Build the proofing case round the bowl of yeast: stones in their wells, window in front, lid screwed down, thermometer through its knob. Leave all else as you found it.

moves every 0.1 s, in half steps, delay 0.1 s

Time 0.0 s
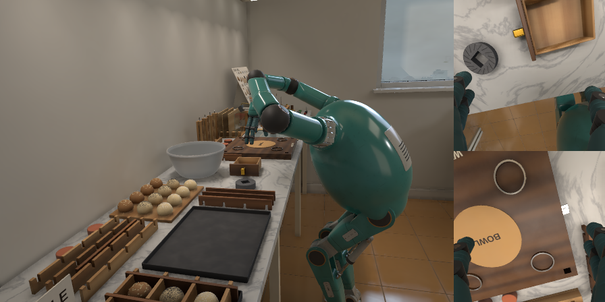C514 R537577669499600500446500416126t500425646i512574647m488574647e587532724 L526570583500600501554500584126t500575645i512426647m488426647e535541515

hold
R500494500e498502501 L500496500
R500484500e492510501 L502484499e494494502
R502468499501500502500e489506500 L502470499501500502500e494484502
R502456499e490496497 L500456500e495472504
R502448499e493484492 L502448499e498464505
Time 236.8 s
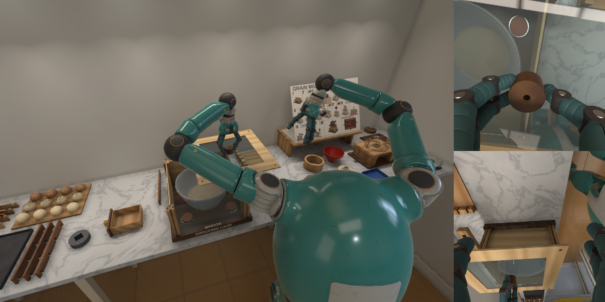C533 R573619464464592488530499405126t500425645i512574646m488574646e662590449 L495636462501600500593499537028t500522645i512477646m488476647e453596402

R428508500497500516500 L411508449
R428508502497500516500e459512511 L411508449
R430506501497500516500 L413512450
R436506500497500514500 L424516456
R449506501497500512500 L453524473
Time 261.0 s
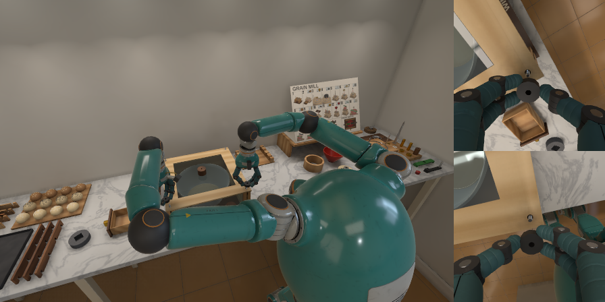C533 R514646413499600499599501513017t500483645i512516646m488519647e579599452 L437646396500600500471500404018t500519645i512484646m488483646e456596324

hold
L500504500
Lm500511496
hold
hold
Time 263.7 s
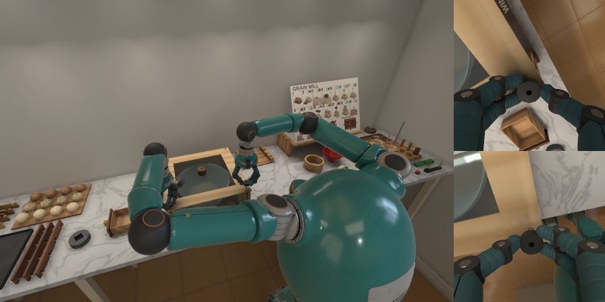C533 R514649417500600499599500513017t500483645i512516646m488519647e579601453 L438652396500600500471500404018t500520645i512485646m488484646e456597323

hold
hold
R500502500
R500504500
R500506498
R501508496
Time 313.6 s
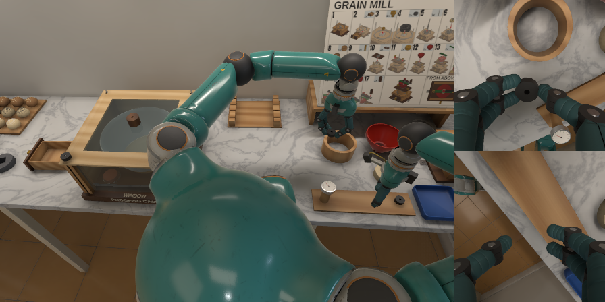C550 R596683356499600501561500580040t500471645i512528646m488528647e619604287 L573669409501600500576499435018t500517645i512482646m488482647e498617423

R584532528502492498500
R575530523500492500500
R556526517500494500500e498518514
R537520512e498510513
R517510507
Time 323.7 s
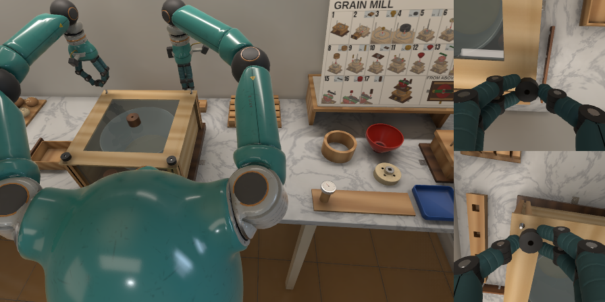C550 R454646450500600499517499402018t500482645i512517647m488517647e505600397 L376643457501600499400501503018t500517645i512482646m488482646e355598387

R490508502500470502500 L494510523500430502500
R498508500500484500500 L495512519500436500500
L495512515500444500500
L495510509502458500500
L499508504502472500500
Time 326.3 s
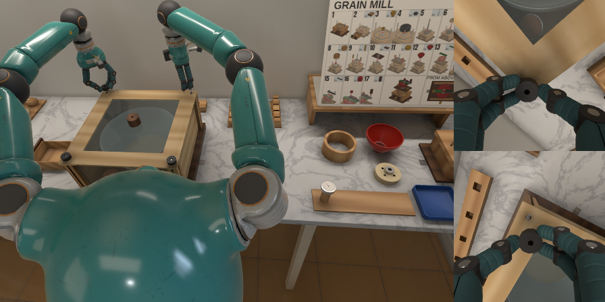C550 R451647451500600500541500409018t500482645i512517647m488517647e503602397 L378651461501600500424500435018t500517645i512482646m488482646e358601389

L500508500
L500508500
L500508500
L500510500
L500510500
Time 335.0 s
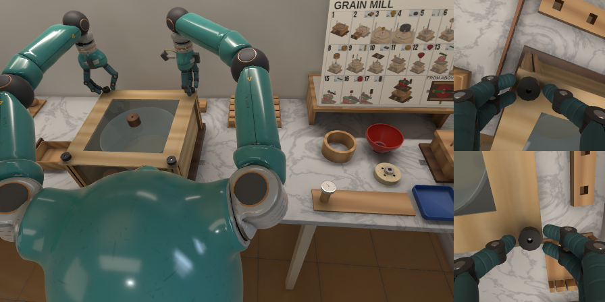C550 R456653453499600499507501600031t500475646i512524647m488523647e506601397 L379652461500600500595500530031t500525646i512476647m488477646e357605390

R500500500500386502500 L498498502500388500500
R502498500500386502500 L498500500500386500500
R502500502500388502500 L500500500500386502500
R500500502500388500500e496504499 L500500500500388502500
R498502500500388500500 L500500500500388500500
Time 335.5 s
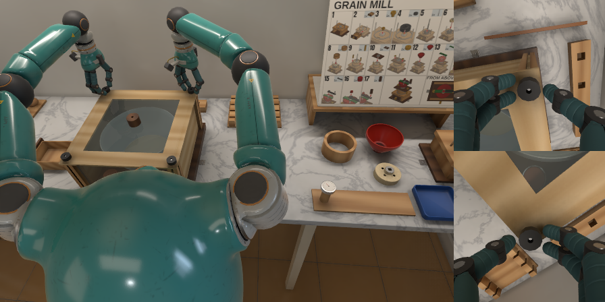C550 R456653453499600499417500556031t500475646i512524647m488523647e506603398 L379652461500600500522500597031t500525646i512476647m488477646e358605390

R500500500500386502500 L498500500500386500500
R502502502500386502500e500504500 L498502500500388500500
R500500502500388502500 L500500500500388500500
R498498500502388500500 L500498498500388500500
R500502500500388500500 L498502498500388500500
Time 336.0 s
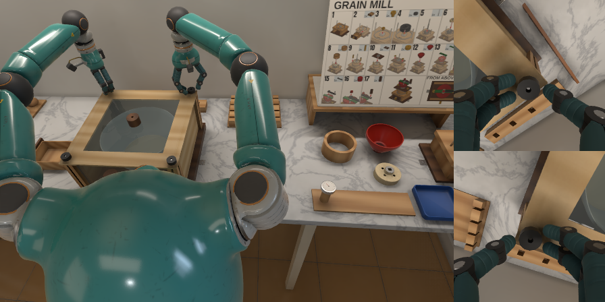C550 R456653453500600500410499456031t500475646i512524647m488523647e506604398 L378652461501600500427501568031t500525646i512476647m488477646e358603390

R500500500500386502500e502500502 L498502500500386502500
R500502502500386502500 L500502500500386502500
R498502500500388502500 L502502498500388500500
R498502500500388500500t500505500i500495500m500495500 L500500498500386500500t500495500i500505500m500504500
R498500500502388500500t500506500i500494500e502500502 L500500500500388500500t500494500i500506500m500505500
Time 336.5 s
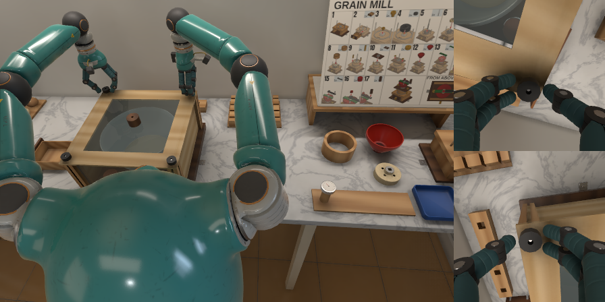C550 R456653453500600500493500400031t500475646i512524647m488523647e506606398 L378653461501600500404500471031t500525646i512476647m488477646e357603389

R500502500500394502500t500506500i500494500m500494500 L500500500500396500500t500494500i500506500
R500500500500434502500t500506500i500494500m500494500 L500502500500434500500t500494500i500506500m500505500
R500500500500476500500t500501500i500493500m500497500 L500500500502474500500t500500499i500501499m500505500
Rt500504499i500497499m500498499 Li500500499m500505500
R500500500t500509496i500494497m500494497 Lt500494498i500504499m500502499
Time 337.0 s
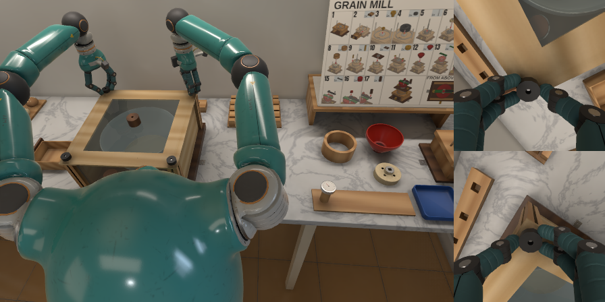C550 R455653453500600500552500414020t500480647i512517648m488518647e506606399 L378653461501600501439501421021t500520646i512482647m488483647e357602389

R500500500500508500500t500512495i500493496m500492497 L500500500498510500500t500489497i500508498m500504498
R500500500500546500500 L500500500498548500500t500487496i500509497m500505497
R502498500500588500500i500492497e500492498 L500500500500588500500i500509497m500506497
R502498500500608498500 L500500500500608500500
R500498500500612498500 L500500500500612500500m500507498
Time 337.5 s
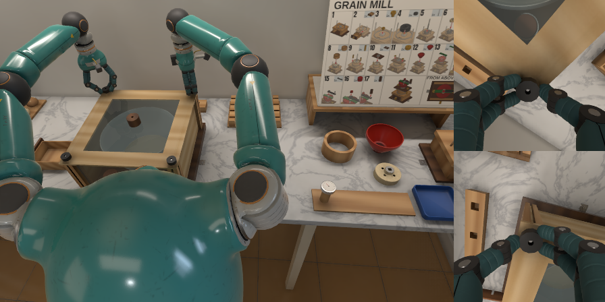C550 R456653453500600500511500401018t500482646i512517647m488518647e506606398 L378653461501600500411501455018t500518646i512482647m488483646e357603389

R500498500500614500500 L500500502500614500500i500509497
R500498500500614500500e502492500 L502498502500612500500i500510497
R500498498500612498500 L502498500500612500500t500488496
R500498498500612498500 L500500500500614500500m500508498
R500498500500614498500t500511496i500491497m500490497 L500500500500614500500t500486495i500511496m500509497
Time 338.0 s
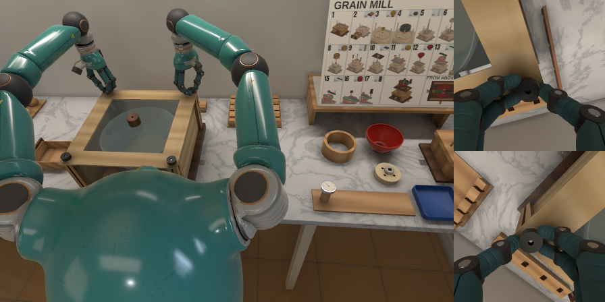C550 R456654453500600500420500441018t500482646i512517647m488517647e506605398 L378653461500600500416500554018t500518646i512483647m488483646e357604390

R500498500500614500500t500510496i500492497m500491497e500492498 L502500500500612500500
R500498500500612500500t500511496i500491497 L502500500500612500500i500512496
R500498500500612498500t500512496m500490497 L502498500498614500500
R500498500500614498500t500514495i500490496m500489496e498492498 L502500500498614500500
R500498500500614498500i500489496 L500500500500612500500
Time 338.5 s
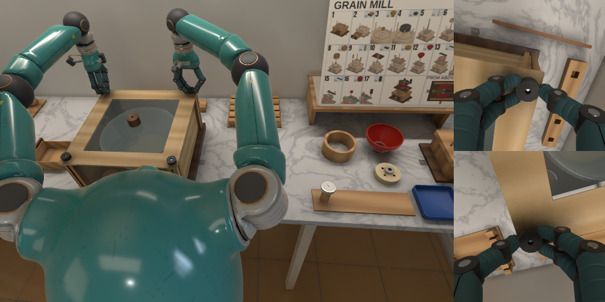C550 R456654453500600499408500540018t500482646i512517647m488517647e506604398 L379653461500600500505500600018t500518646i512483647m488483646e357605390

R500498500500614500500 L500498500500612498500
R500498500500614500500e500490498 L500498500500614498500
R500498500500612500500 L500500498500614500500
R500498500500612498500 L500500498500614500500
R500498500500614498500 L500498498500612500500
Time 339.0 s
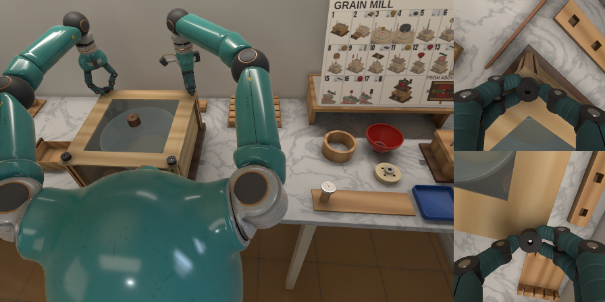C550 R456654453499600500488500599018t500481646i512516647m488517647e506601397 L379653461500600500589500546018t500518646i512483647m488483646e357606390

R500498500500614498500t500513495i500492497m500491497e498490498 L500498500500612500500
R500498500500612500500t500511496i500493498m500493497 L500498500500614500500
R500498500500612500500m500492497 L500498498500614500500
R498498500500614500500e495488497 L500498500500614500500
R498498500500614498500 L500498500500612500500
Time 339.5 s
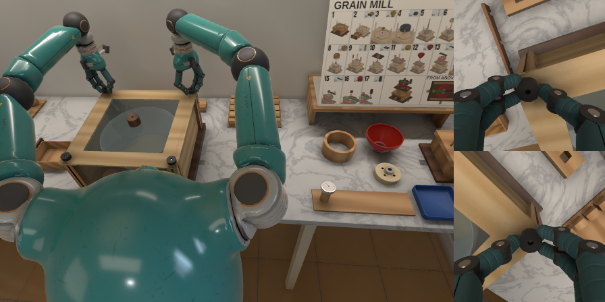C550 R455654453499600500580501560018t500481646i512517647m488517647e506600397 L379653461500600500584500446018t500518646i512483647m488483646e356607390

R500498500500614498500 L500498500500612500500
R500498500500612500500t500508497i500494498m500494498 L500500500500614500500t500489496i500509497m500507497
R500498500500612500500t500503499i500498499m500498499e495488497 L500498500500614500500t500496499i500503499m500502499
R500498500498606500500t500499500i500501500m500501500 L500498500500606500500t500501500i500499500m500499500
R500498500500568500500t500498500i500502500m500502500 L500498500500566500500t500502500i500498500m500498500
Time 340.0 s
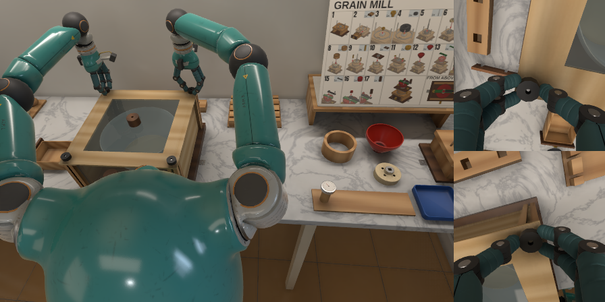C550 R455654453500600500592501461020t500481646i512517647m488518647e505598396 L378653461500600500496501400019t500519646i512482647m488483646e356607390

Rt500497500i500503500m500503500 L502500500498524500500t500503500i500497500m500496500
Rt500496500i500504500m500504500 Lt500503499i500496500m500495500
Rt500496500i500505500m500504500 L500500500500500500500t500504499i500496500m500495500
L500500500m500497500
Rm500501500 Lt500501500
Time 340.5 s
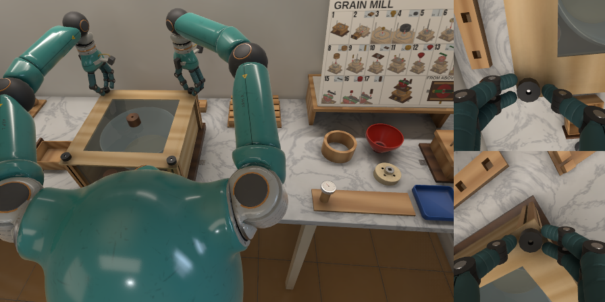C550 R455653453499600501583501444030t500476646i512522647m488523647e505597396 L378653461500600500477500403029t500524645i512478647m488477646e357607390

R500498500500492500500 L500500500500492500500
R500498500500454500500 L500498500500454500500
R500498500500412500500e500504502 L500498500500412500500
R500498500500392500500 L500498500500392500500
R500496498500388502500 L500498500500388500500
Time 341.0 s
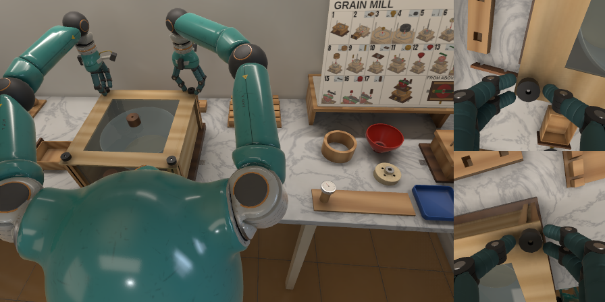C550 R455653453500600500599500484032t500475646i512524647m488524647e505598396 L379653461500600500520500402031t500524646i512477647m488476646e357607390

R500498498500388502500e504504501 L500496500500388500500
R502498500500388500500 L502498500500386500500e502488500
R500498500500388500500 L502498502500388502500
R500500498500386502500 L500498502502388502500
R502500500500386502500 L500500502502388500500
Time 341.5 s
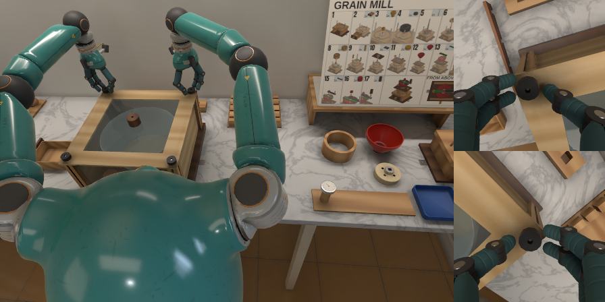C550 R455653453499600500564501577032t500475646i512524647m488524647e505599397 L379652461500600500595500468031t500524646i512477647m488476646e357606390

R502498500500388502500e502504500 L500500500500386500500
R500498500500388502500 L500498500500386500500
R500500500502388502500 L500498500500388500500
R502502500500388500500 L498500500500388500500
R502500502500388500500e498502500 L498500502500388500500
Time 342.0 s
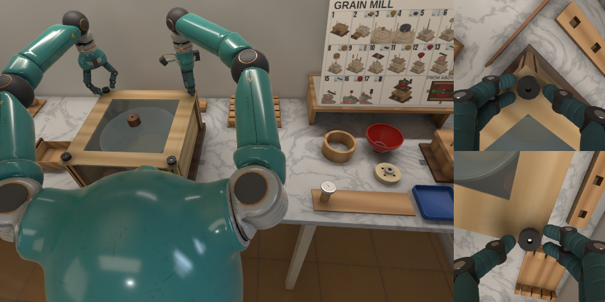C550 R456653453499600500465500594032t500475646i512524647m488524647e506602397 L379652461501600500575500566031t500524646i512477647m488476646e358605390

R500500502500386502500 L498498500500388502500
R500498500500386502500 L500500500500386502500
R500498500500388500500 L500500500500386500500
R500500502502388500500e500502500 L500500500500388500500
R500502502500386502500 L498500500500388500500
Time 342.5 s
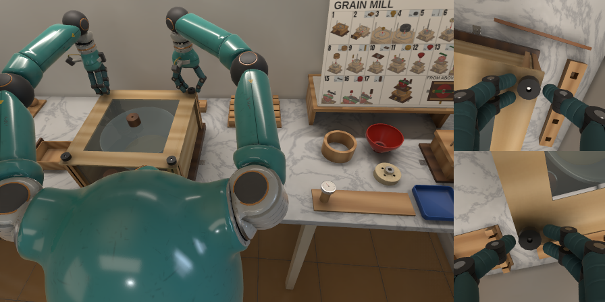C550 R456653453500600499401500517032t500475646i512524647m488524647e506604398 L378652461501600499481501598031t500524646i512477647m488476646e358604390

R502500500500388502500 L498500500500388500500
R500500500500388500500e500502500 L500500498500386500500
R500498502500388500500 L500500498500386502500
R498500500500386502500 L500500498500388502500
R498502500500386502500e502502500 L500500500500388500500
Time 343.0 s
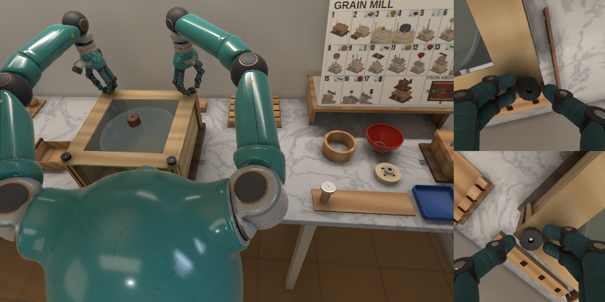C550 R456653453500600500436500424032t500475646i512524647m488524647e506604398 L378652461500600500405500533031t500524646i512477647m488476646e357604390

R500502500500388502500 L500500500502388500500
R500500500500388502500t500506500i500494500m500495500 L500500498500386500500t500496500i500505499m500504500
R498502500500388500500m500494500 L500502498500386500500t500495500i500506499
R498502500502394500500t500507500i500494500m500494500e500502500 L500502500500396500500t500495500i500506500m500505500
R500502500500434502500t500507499i500493499m500494499 L500500500500434500500t500498500i500505500m500505500
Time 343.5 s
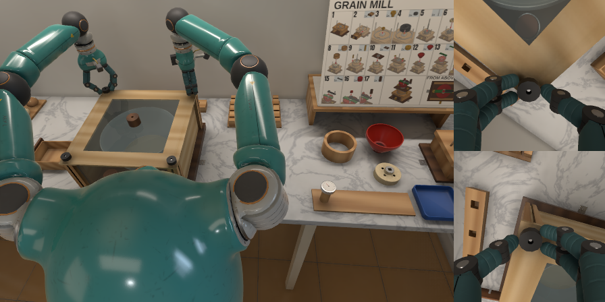C550 R455653453500600500533500406023t500480646i512520647m488519647e506606398 L378653461501600500424500435024t500521646i512481646m488479646e357603389

R502500500500476500500t500504499i500497499m500498499 Lt500501500i500499500m500505500
R500500500500496500500t500508497i500494498m500494498 L500502500500496500500m500505500
Rt500513495i500491497m500491497 Lt500494498i500504499m500502499
R500500500500508500500t500514494i500490496m500490496 L500502500500508500500t500490497i500507498m500504498
R502500500500546500500t500509496i500493497m500493497 L500500500500546500500t500493498i500506499m500503498
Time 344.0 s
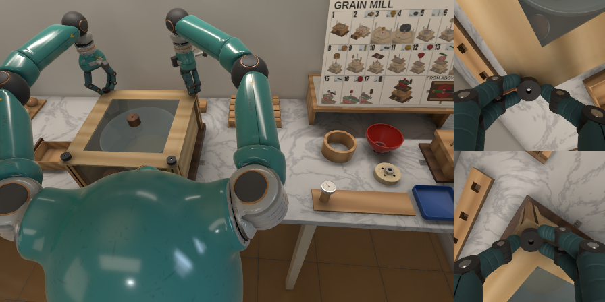C550 R455653453500600500551500414018t500482646i512517647m488518647e506606398 L378653461501600500438501422020t500520645i512482646m488483647e357602389

R502498500500588498500 L500500500500588500500t500493498i500506498m500505498
R502498500500608498500i500494498e498492498 L500500500500608500500t500492497i500507498m500506498
R500498500500612498500m500493498 L500500500500612500500t500491497i500508497
R500498500500614500500 L500500500500614500500
R500498500500614500500e502494498 L500500502500614500500
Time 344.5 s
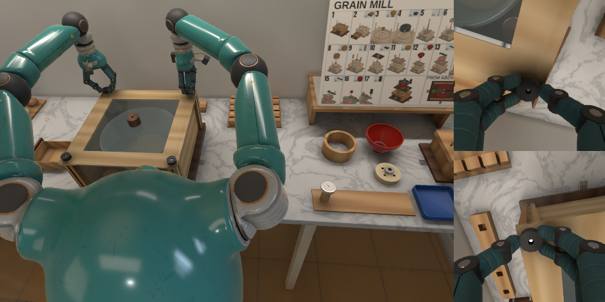C550 R456653453500600500469500405019t500482645i512517647m488518646e506605398 L378653461501600500400501495019t500519645i512483646m488483646e357603389

R500498500500612500500 L500498502500612500500i500507498
R500498500500612498500 L500498500500612500500
R500498498500614498500t500510497i500493498 L502500500500614500500
R500498498500612498500t500511496i500492497m500492497e500490498 L502500500500612500500
R500498500500612500500t500513495i500491497m500491497 L502498500500612500500
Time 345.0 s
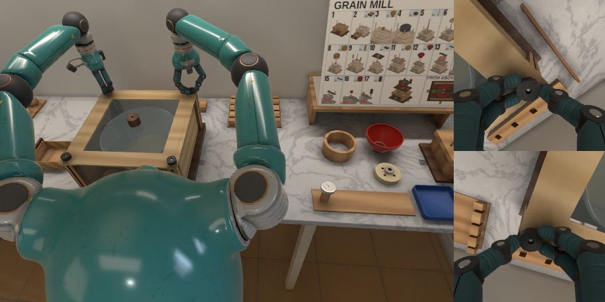C550 R456653453500600500402500479019t500482646i512517647m488518646e506605398 L378653461500600500445500584019t500519645i512483646m488483646e357605390

R500498500500614500500t500509497i500494498m500494498 L502498500500614500500
R498498500500614500500t500510496i500493498m500493498 L502500500500614500500
R498498500500614498500t500511496m500492498e497490496 L502500500500614500500t500490496i500508497m500506498
R498498500500612498500t500513495i500491497m500491497 L500498500498612500500i500509497
R498498500500612500500t500514495 L500498500498614500500m500507498
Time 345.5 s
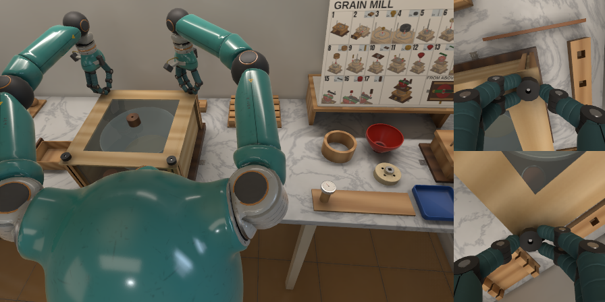C550 R456653453500600499433501574018t500481646i512517647m488517646e506603398 L379653461500600500545500589019t500519645i512483646m488483646e357606390

R500498500500614500500e500490498 L502500500500614500500
R500498500500614498500 L502500498500612500500
R498498502500612498500 L500498498500612498500t500490497
R498498502500612500500 L500498498500612498500i500510497
R500498502500614500500e499488496 L500498500500614500500t500489496
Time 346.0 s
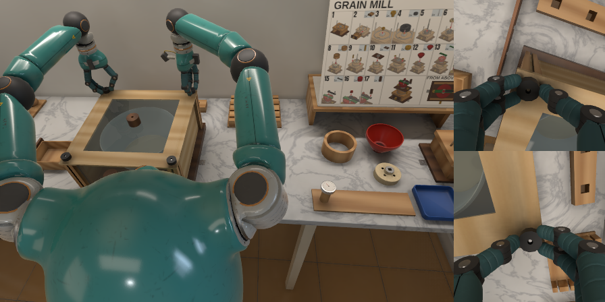C550 R455653453499600499530501595018t500481646i512516647m488517646e506601397 L379653461501600500600499506019t500519645i512483646m488483646e357606390

R500498502500614498500 L500500500500614500500
R500498502500614498500 L500500500500612500500
R500498502500612498500 L500498500500612500500i500510496m500508497
R500498502500612498500e497488496 L500498498500614500500t500488495
R500498502500612498500t500511496i500494498m500493498 L498498498500614500500t500491497i500508497m500506498
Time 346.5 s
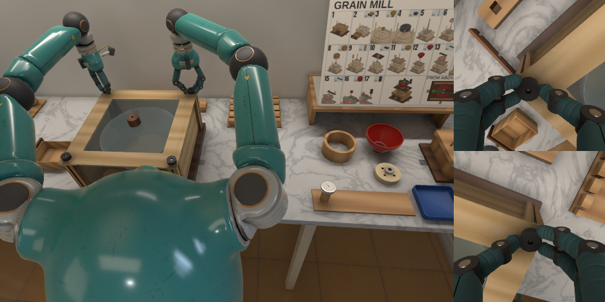C550 R455654453499600500598501522018t500482646i512516647m488517646e505599397 L379653461500600500555500417018t500519645i512483646m488483646e357607390

R500498502500614500500t500503499i500498499m500498499 L498498500500612500500t500497499i500503499m500502499
R500498500500606500500t500499500i500501500m500501500 L500498500498604500500t500501500i500499500m500499500
R500498500500566498500t500497500i500502500m500502500 L500500500498566500500t500502500i500498500m500498500
R500498500500524498500t500497500i500503500m500503500 L500500500500526500500t500503500i500497500m500496500
R500500500500504500500t500496500i500504500m500503500 Lt500504500i500496500m500496500
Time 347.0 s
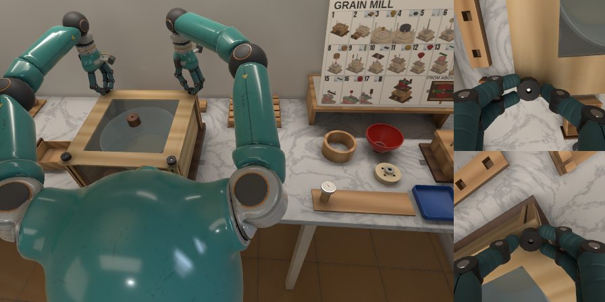C550 R455653453500600500583500444023t500479646i512519647m488520647e505597396 L378653461500600500477500403023t500521646i512481647m488482646e356608390

Rt500496500i500505500m500504500 Lm500496500
Ri500503500m500502500 Li500497500
R500500500500492500500 L500500500500492500500
R500498498500454500500e500496498 L500498500500454500500m500499500
R500498498500412500500 L500498500500412500500
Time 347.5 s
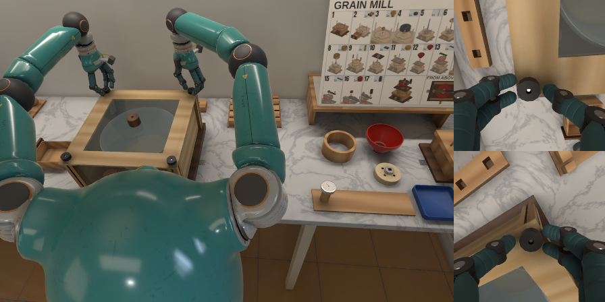C550 R455653453499600500586501449031t500475646i512523647m488523647e505598396 L378653461500600500483500402030t500525646i512477647m488477646e356608390

R500498498500392502500 L502496500500392500500
R500502500500388502500 L502498500500386500500e502490498
R502498500502386502500 L502498500500386500500
R502498498502386500500e502502500 L500496500500386500500
R502500498500388500500 L500498502500388500500
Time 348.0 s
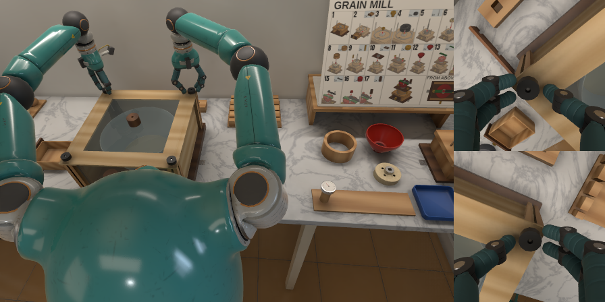C550 R455653453499600500589501545031t500475646i512523647m488523647e506599397 L379652461501600500574499433031t500525646i512477647m488477646e357606390

R500498500500388502500 L500498502500388502500
R500502500500386502500 L500502502500388502500
R500500500500388500500e500504502 L500500502502388502500
R500500500500388500500 L498498500502388500500
R500498500500386502500 L498500498500386500500
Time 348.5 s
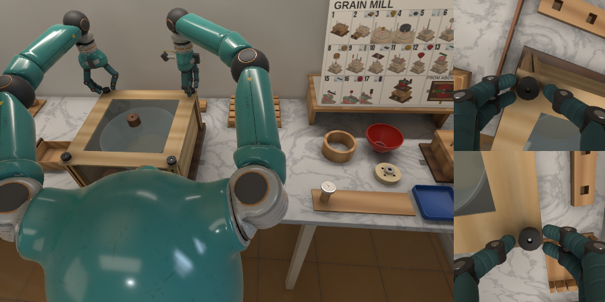C550 R456653453499600500507501600031t500475646i512523647m488523647e506601397 L379652461500600500596500529031t500525646i512477647m488477646e358605390

R502498500500386502500e502504500 L500498500500386500500
R502500502500388500500 L502500502500388500500
R500500502500388500500 L500500500500388500500
R500502500500388502500 L498502500500386500500
R500500502500388502500e504500501 L498498500500388500500
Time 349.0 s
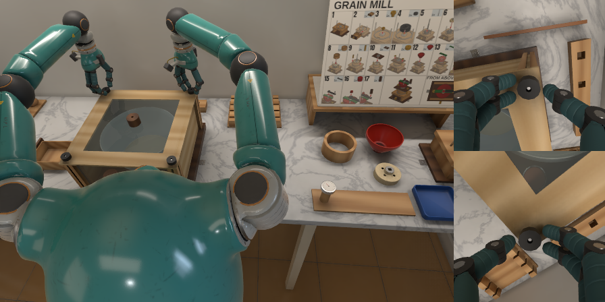C550 R456653453500600499417500556031t500475646i512523647m488523647e505603398 L379653461501600500522500597031t500525646i512477647m488477646e358605390

R502498502500388502500 L500498500500388500500
R500498500500388502500 L498500498500388502500
R500498500502386502500 L498498500500388502500
R500502500502386500500e496502499 L500500500500386500500e504490497
R500502502500388500500 L500502498500386500500
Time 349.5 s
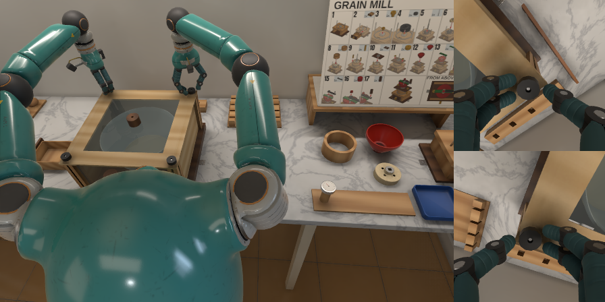C550 R456653453500600500410500456031t500475646i512523647m488523647e506605398 L378652461500600500427500568031t500525646i512477647m488477646e357604390

R498498500500388500500 L500498498500388500500
R498504500500388500500 L500504498500388500500
R498502500500386502500e502500502 L500502500500386500500
R500502500500386502500t500506500i500495500m500495500 L500500500500386500500t500495500i500504500m500504500
R500500500500386502500i500494500 L500500500500386500500i500505500m500505500
